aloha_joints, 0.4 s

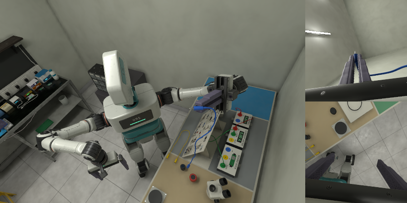R joints 141 41 -111 100 -51 98 -125, 394 -197 378, 0 0 -100, 0 -100 0, 128. L joints 113 59 -62 77 -19 45 -149, 493 223 795, 37 -85 36, 42 -19 -89, 11. Torso joints 354. Base. Camera 789 44 1229, -66 8 -74, 31 93 -18
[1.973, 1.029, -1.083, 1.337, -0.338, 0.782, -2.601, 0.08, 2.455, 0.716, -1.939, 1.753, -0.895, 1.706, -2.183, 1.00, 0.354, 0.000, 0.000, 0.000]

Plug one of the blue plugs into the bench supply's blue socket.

[2.081, 1.327, -1.092, 1.505, -0.487, 0.620, -2.475, 0.00, 2.454, 0.717, -1.940, 1.757, -0.898, 1.703, -2.181, 1.00, 0.355, 0.000, 0.000, 0.000]
